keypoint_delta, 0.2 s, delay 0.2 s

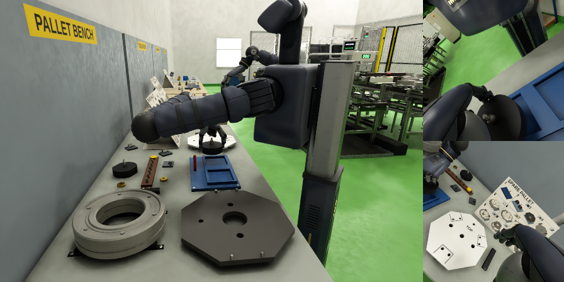R 125 182 1396, 0 100 0, -96 0 -27, 96, tips 15 -12 123, 21 106 124, 4 106 125, -13 107 122, -28 104 102. L -1 368 1025, 0 100 0, -98 0 -17, 81, tips 15 1 125, 24 -96 125, 6 -96 125, -10 -43 56, -22 -42 51. Base. Camera 463, 0 32 95, 100 0 0

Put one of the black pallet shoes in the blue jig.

R500500500t500500500i500500500m500500500r500500500l500500500 L519527496514499508486499491t503452494i498528499m500524497r500501500l500500500 B500500500
